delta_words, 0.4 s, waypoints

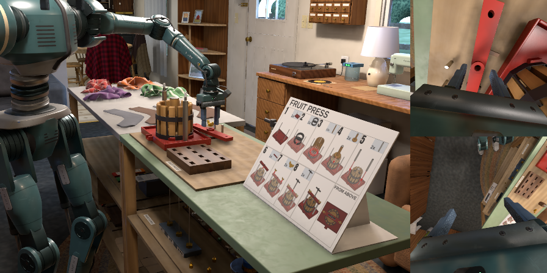R -346 -1 1143, 0 100 0, 44 0 90, 110. L 26 454 1781, 0 100 -1, -82 0 -57, 52. Base. Camera 519, 0 28 96, 100 -1 0

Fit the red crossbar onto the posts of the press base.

L right 1 down 33 away 1 tipaway 1 B500500500
